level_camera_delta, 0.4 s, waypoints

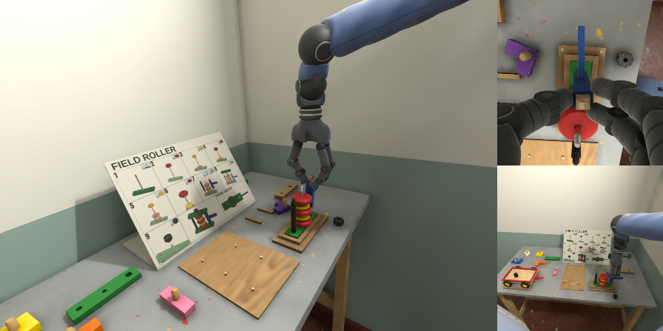R 162 274 643, 0 100 0, 79 0 -61, 15, tips 0 -18 176, 15 20 178, -15 18 177. Base. Camera 423, -2 32 95, 100 7 0

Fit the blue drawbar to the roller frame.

R500505500500500500485t500504499i500495498m500498499 B500500500
